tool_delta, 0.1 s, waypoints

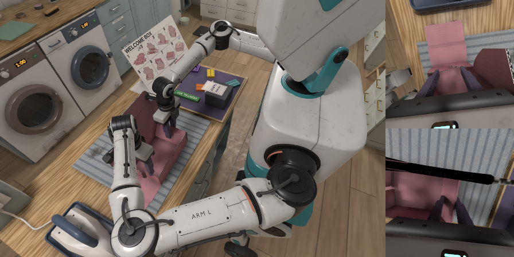R -113 733 550, 0 100 0, 44 0 90, 35. L -207 710 363, -1 100 0, -90 -1 45, 68. Base. Camera 791, -2 79 61, 100 2 0

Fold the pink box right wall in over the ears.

R500500500501499500499 L501498508500500501499 B500500500
